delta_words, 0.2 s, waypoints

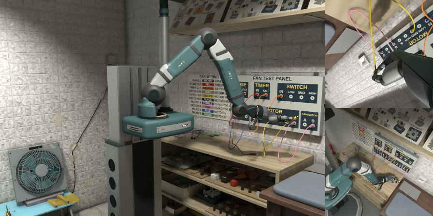R 589 238 1321, 86 -3 -52, 50 32 81, 1, tips 15 36 124, 16 58 125, 7 45 64. Base. Camera 457, 0 14 99, 100 1 0

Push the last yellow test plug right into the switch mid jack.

R right 1 up 4 away 2 tipnear 1 close 1t500505499i501493498m500500500 B500500500
